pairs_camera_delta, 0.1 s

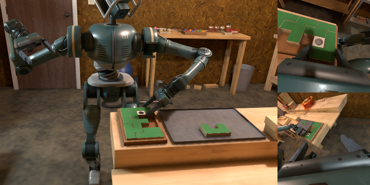R -436 -162 1103, 71 68 -20, -62 46 -63, 110. L 41 84 1253, -79 61 12, -17 -40 90, 78. Base. Camera 602, 5 -92 -39

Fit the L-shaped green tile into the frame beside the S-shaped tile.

R: position x=+0 y=+0 z=+0 | L: position x=+1 y=+1 z=+1 rotation rx=+0.0 ry=+0.1 rz=+0.1 grip=+10
